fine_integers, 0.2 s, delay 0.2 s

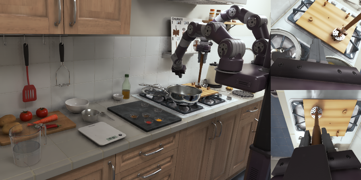R 519 -248 307, -2 0 -100, 98 19 -2, 32. L 588 -97 194, 30 -67 -68, -91 -41 1, 0. Base. Camera -563 1348 603, 72 -63 -29, -64 -77 6
51914,-24823,30709,-19984,-24108,205,3166,58764,-9734,19403,21270,-13729,9266,0,0,0,0

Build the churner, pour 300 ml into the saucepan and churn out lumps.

51882,-24858,30688,-19647,-24460,77,1666,58777,-9731,19392,21269,-13730,9266,0,14,-4,0
